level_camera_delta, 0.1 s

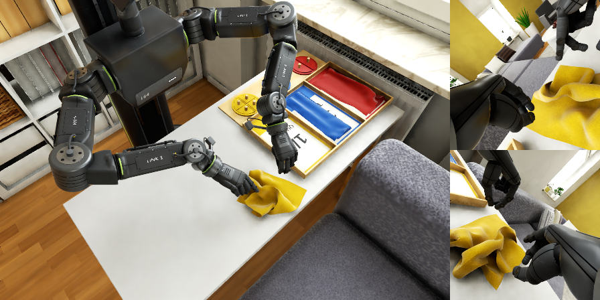R 8 851 463, 24 97 -9, 90 -25 -36, 29, tips 13 26 104, 20 87 105, 5 47 105, -8 34 56, -18 32 50. L 133 851 530, 8 97 -25, -29 26 92, 0, tips 13 -32 103, 19 -45 105, 5 -45 104, -8 -34 55, -18 -33 49. Base. Camera 926, -4 81 58, 100 5 0

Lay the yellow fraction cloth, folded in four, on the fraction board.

R503502501500500500498t500502500i500500500m500500500r500500500l499500500 L501502498500500500500t501496499i500501500m500502500r500500499l500500500 B500500500
